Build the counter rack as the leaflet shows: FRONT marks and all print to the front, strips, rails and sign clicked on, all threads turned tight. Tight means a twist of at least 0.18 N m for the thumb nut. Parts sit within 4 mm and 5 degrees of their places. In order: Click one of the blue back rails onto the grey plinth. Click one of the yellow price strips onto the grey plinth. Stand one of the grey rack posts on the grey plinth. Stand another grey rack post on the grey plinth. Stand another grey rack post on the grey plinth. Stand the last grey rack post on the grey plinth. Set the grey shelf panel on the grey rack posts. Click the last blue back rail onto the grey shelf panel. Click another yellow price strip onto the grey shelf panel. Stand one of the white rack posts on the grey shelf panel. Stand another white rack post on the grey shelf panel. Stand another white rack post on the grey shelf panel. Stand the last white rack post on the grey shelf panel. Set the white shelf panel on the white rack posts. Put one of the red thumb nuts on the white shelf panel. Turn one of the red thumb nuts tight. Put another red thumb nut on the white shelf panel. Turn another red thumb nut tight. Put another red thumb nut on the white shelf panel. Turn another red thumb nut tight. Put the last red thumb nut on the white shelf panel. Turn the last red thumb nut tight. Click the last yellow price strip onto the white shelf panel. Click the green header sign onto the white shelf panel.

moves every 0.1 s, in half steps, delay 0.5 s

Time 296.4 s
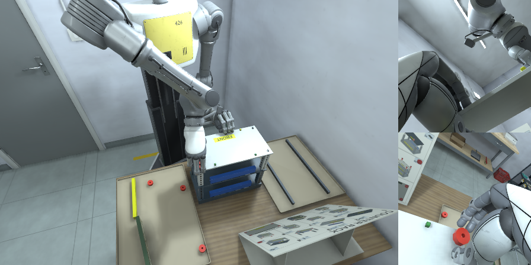C545 R493647364499600500500500400033t515526634i526575635m507576635r489543571e436532381 L522648403528509404497600509025t511498633i522458620m505457616r489458615e498670541

Lr500507500
hold
Lr500506497
Rt500501500i500497500m500497500 Lr499505495
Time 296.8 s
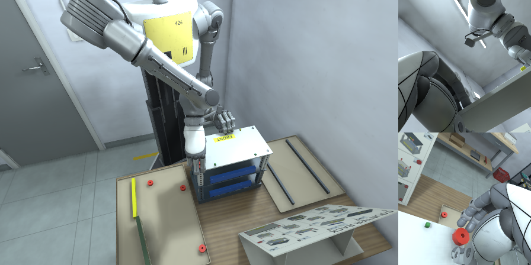C545 R493647364499600500500500400033t515526634i526575635m507576635r489543571e436532381 L522648403528509404497600509025t511498633i522457620m505456616r489457613e498670541

Rt500503500i500495500m500496500 Lr499503495
Ri500495500m500496500 Lr500500496
Rt500503501i500495500m500496501 Lr500499497
Rt500503501i500496500m500496501 Lr500500496
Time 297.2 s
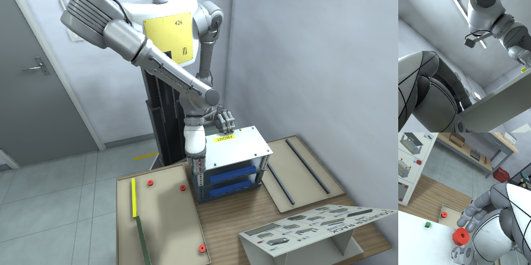C545 R493647364499600500500500400033t515526634i526575635m507576635r489543571e436532381 L522648404528509404497600509025t511498633i522458620m505457616r489460617e498670541

Rt501503500i500499500m500496500
Ri500498499m500498499 Lr501502498
R499498502t501509497i499494498m499496497r500500498 Lr501503501
Rt501515496i499491498m499493497r500500497 Lr501505501
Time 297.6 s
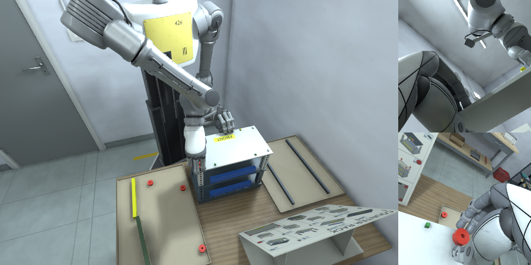C545 R493647364499600500500500400026t515529634i526571636m507572635r489543571e436532381 L522648403528509404497600509025t511498633i522458620m505457616r489458615e498670541

Rt501519494i498489497m499491497r500500497 Lr501507499
Rt501520494i498488497m500491497r500500497 Lr500507499
R501498502500502500500t501520494i498487496m500491497r500500497 Lr500506498
R501498502500508500500t501519494r500500497 Lr499505496
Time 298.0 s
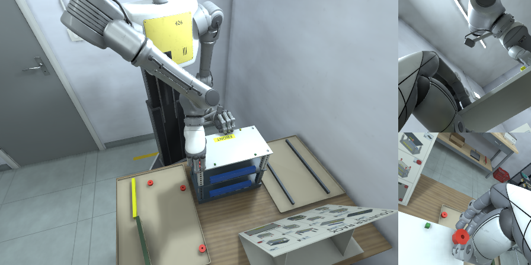C545 R493647364499600500500500400021t515531634i526569635m507568635r489543571e436532381 L522648403528509404497600509025t511498633i522457620m505457616r489457613e498670541

R501498504500518500500t501516495i498489496m500493497r500500497 Lr499503494
R501498504500538500500t500514496i498491497m500494498r500501497 Lr499501496
R501498502500572500500t500512497i499492498m500496499r500501497 Lr500500497
R501498502500596500500t500511497i499492498r500501497 Lr500500496
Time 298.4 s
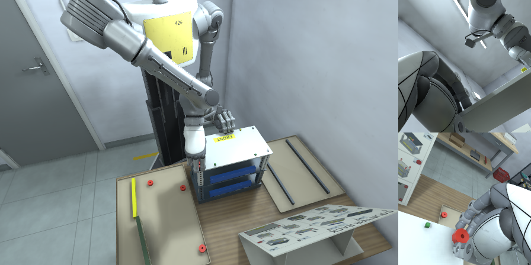C545 R493647364499600500500500400018t516533634i526568636m506566635r489543567e436532381 L522647404528509404498600509025t511498633i522458620m505457616r489460617e498670541

R501498504500606500500t500512497r500501498
R501498504501608502500t500510497i498493498m500496498 Lr500502497
R501500504501608502500t500508498i499494498m500497499r500502499e534554500 Lr501503500
R501500502500606500500t499506498i499495498m500498499 Lr501505501
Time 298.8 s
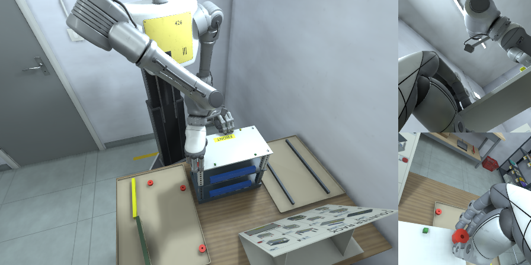C545 R493647364500600500479500402018t516533634i526568635m507566635r489544563e439533382 L522648403528509404497600509025t511498633i522458620m505457616r489458615e498670541

R501498502500606500500t499506498r500501500 Lr501506500
R499498502500606500500t499507498 Lr501507500
R501500502500606500500t500511497i498493498m500496498 Lr500506499
R500500500500604500500t501517495i498490497m500493497 Lr500505497
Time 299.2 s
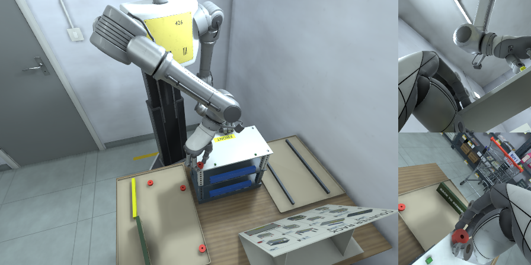C545 R493647364500600500417500444019t516532634i526568636m507567635r489545561e447542382 L522648403528509404497600509025t511498633i522457620m505456616r489457613e498670541

R498498501502604499500t501518495i498489497e470542482 Lr499503495
R498498501499606498500t501519494m499493497 Lr499500496
R498498501499606498500t501518494 Lr500498497
R498498501499606498500t500516495m499494498 Lr500499497
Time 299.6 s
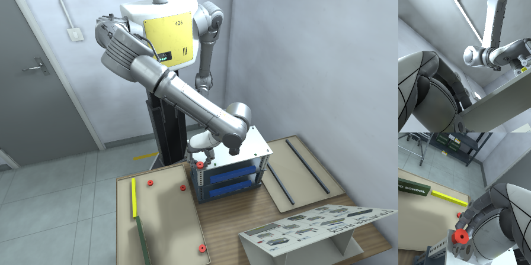C545 R494647364500600500402500519019t516532634i526568635m507567635r489547561e450554380 L522647404528509404497600509025t511498633i522458620m505457616r489459617e497670541

R496498501499606498500t500515496i498490497 Lr500500497
R497498503499606498500t500514496m500495498r500500499 Lr501502498
R497498503499606498500t500513496i498491497e401486483 Lr501503500
R499498502501606498500t499512497m500496499 Lr501504501
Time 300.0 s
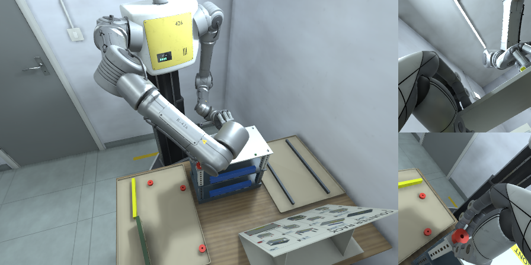C545 R494647363500600500443500582018t516533634i526568636m507566635r489547561e444563377 L522648403528509404497600509025t511498633i522458620m505457616r489458615e498670541

R499498502499606498500t499511497i499492498m500497499 Lr500506500
R499498502499606496500t499511497 Lr500506500
R497498503497606497500t499511497i499493498 Lr500506498
R497498505498608499500t499510497m500498499 Lr499505496
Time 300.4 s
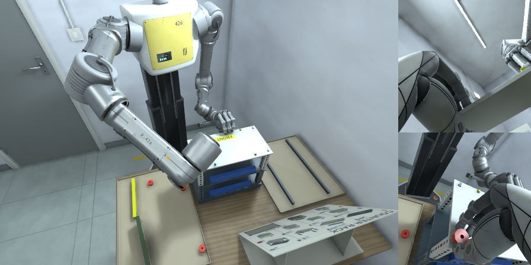C545 R494647363499600500516500599018t516533634i526567636m506566635r489547560e426564371 L522648403528509404497600509025t511498633i522457620m505456616r489457613e498670541

R500500506498608499500t499509498i499494498 Lr499504494
R502498506498586499500t499509498 Lr500501496
R499498504498546499500t499511497i499493498m500497499 Lr500500496
R499498504t499511497 Lr500500496
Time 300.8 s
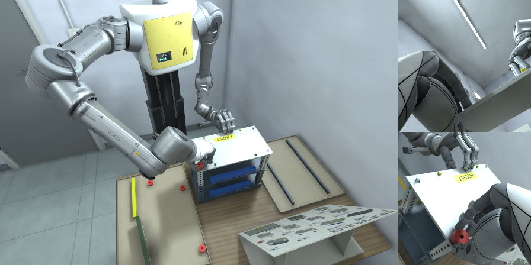C545 R493647363499600500581500559018t516532634i526567636m507566635r489547560e406559370 L521648403528509404497600509025t511498633i522458620m505457616r489459617e498670541

Rt499511497
Rt499511497 Lr501502498
Rt499511497 Lr501503500
Rt499511497 Lr501504501
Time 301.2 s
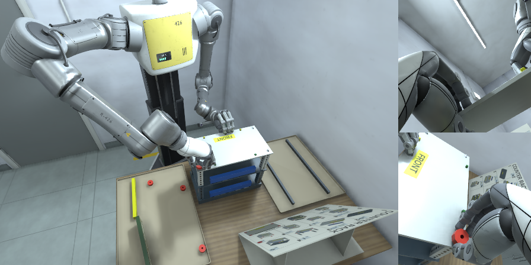C545 R493647363499600501600501496019t516532634i526567636m507567635r489547560e401545373 L521648403528509404497600509025t511498633i522458620m505457616r489459615e498671541

R502498506t499511497 Lr500506500
Rt498510497 Lr500506500
Rt498510497
Rt498510497 Lr499504497
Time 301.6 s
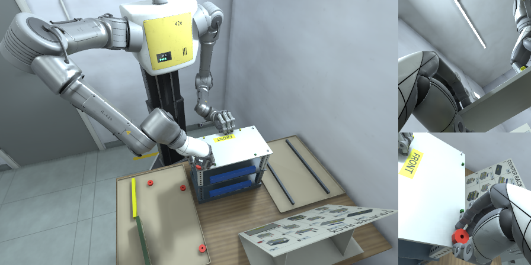C545 R493647363500600500600500494019t516532634i526567636m507567635r489547560e401543374 L522648403528509404497600509025t511498633i522458620m505457616r489457613e498671541

Rt498511497i498492497 Lr499503495
Rt499509497i499494498m500498499 Lr500501496
R501498504500498500500t499504499i500498499m500499500 Lr500499497
R501498504500494500500t500499500i501500500m500501500 Lr500500496
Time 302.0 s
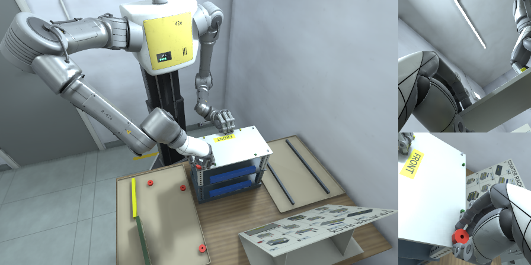C545 R493647363500600500600500494019t516532634i526567636m507567635r489547560e401543374 L521648403528509404497600509025t511498633i522458620m505457616r489459617e498670541

R501496504500480500500i500501500
R501494504500460500500t500499500m500501500 Lr501502498
R501496502500430500500i499501500m500501500 Lr501503500
R501496502500406500500t500498500i500503500m500503500e518572484 Lr501504501
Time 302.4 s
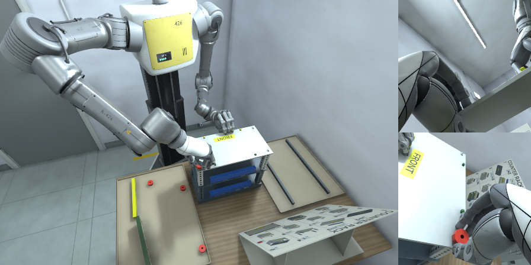C545 R493647363500600500600500494019t516532634i526567635m507567635r489547560e401543374 L522648403528509404497600509025t511498633i522458620m505457616r489458615e498671541

R502498501500392500500t499494500i500507500m500508500r500499503 Lr500505501
R505496503502388499500i500506500m500508500r500497506 Lr500505500
R506496505502388499500t500497500m500504500r500497507 Lr500505499
R506496505500388500500t500501500r500498507e612524504 Lr499504497
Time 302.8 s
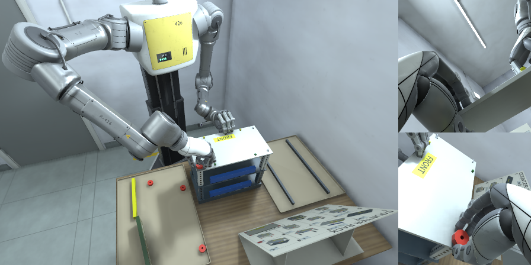C545 R493646364500600500599500515022t515530634i526569635m507568635r489547560e399548373 L522648403528509404497600509025t511498633i522457620m505457616r489457613e498671541

R503498503499388502500m500499500r500500505 Lr499503494
R503496503499386502500t500501500 Lr500501496
R504498505499386502500r500500502 Lr500500496
R504496505497388503500 Lr500501496
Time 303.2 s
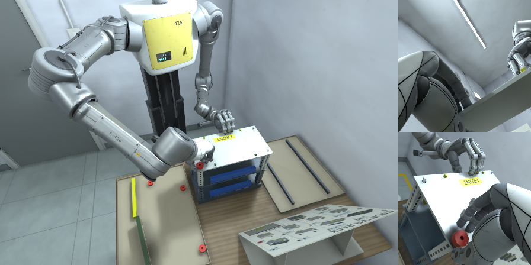C545 R493646363501600500559499580035t514525634i526575635m507576635r489544564e407560370 L521648403528509404497600509025t511498633i522458620m505457616r489459617e498670541

R502498506497388503500r500500501 Lr501502496
R499498504497388503500e574472530 Lr501503497
R499498504497388503500 Lr501505499
R501498504496388501500 Lr501506500
